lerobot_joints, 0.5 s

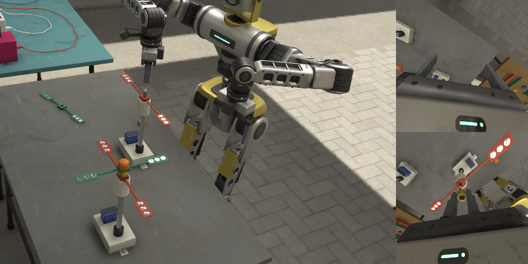R joints 113 17 -94 85 -68 94 112, 441 -32 350, 0 0 -100, -70 -72 0, 21. L joints 134 61 -123 109 -70 90 -139, 400 300 319, 0 0 -100, 0 100 0, 110. Torso joints 464. Base. Camera 1427 948 1177, -65 -48 -59, -67 72 15
{"right_j1.pos": 113.0, "right_j2.pos": 17.2, "right_j3.pos": -94.3, "right_j4.pos": 85.4, "right_j5.pos": -68.3, "right_j6.pos": 94.4, "right_j7.pos": 112.5, "right_grip.pos": 19, "left_j1.pos": 133.7, "left_j2.pos": 61.5, "left_j3.pos": -122.7, "left_j4.pos": 108.6, "left_j5.pos": -69.6, "left_j6.pos": 90.4, "left_j7.pos": -138.6, "left_grip.pos": 100, "t1.pos": 464.2, "forward.pos": 0.0, "left.pos": 0.0, "turn_left.pos": 0.0}

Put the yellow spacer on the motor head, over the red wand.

{"right_j1.pos": 111.7, "right_j2.pos": 16.7, "right_j3.pos": -95.1, "right_j4.pos": 85.4, "right_j5.pos": -69.4, "right_j6.pos": 92.9, "right_j7.pos": 112.9, "right_grip.pos": 16, "left_j1.pos": 133.7, "left_j2.pos": 61.5, "left_j3.pos": -122.7, "left_j4.pos": 108.6, "left_j5.pos": -69.5, "left_j6.pos": 90.4, "left_j7.pos": -138.7, "left_grip.pos": 100, "t1.pos": 464.2, "forward.pos": -0.2, "left.pos": 0.0, "turn_left.pos": 0.0}
